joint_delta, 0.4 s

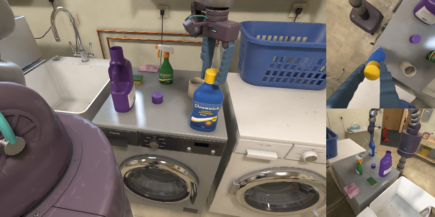R joints 12 15 17 19 -29 19 26, 514 -280 1090, -1 0 -100, 73 68 -1, 48. Torso joints 384. Camera -53 -215 1397, 76 12 -64, 16 -99 -1

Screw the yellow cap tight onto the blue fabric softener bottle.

R502497500501498502491490
